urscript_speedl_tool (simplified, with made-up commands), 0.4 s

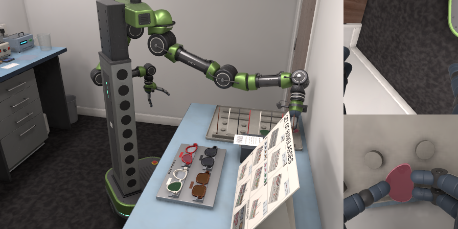R 543 725 1278, 0 100 0, 36 0 93, 24, tips 0 -21 129, 12 20 131, -12 20 130. L -104 909 2084, 53 84 8, -82 53 -19, 126, tips 0 75 145, 12 -74 147, -12 -74 147. Base. Camera 1652, -1 44 90, 100 2 0

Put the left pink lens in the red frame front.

right: speedl(in_tool([0.007, 0.054, -0.024, 0.00, 0.00, 0.00]), a=5)
right: rq_move(236)
right: set_thumb([0.000, 0.000, 0.000])
right: set_index([0.000, 0.000, 0.000])
right: set_middle([0.000, 0.000, 0.000])
left: speedl(in_tool([0.000, 0.000, 0.000, 0.00, 0.00, 0.00]), a=5)
left: rq_move(0)
left: set_thumb([0.000, 0.000, 0.000])
left: set_index([0.000, 0.000, 0.000])
left: set_middle([0.000, 0.000, 0.000])
set_base([0.000, 0.000, 0.000])
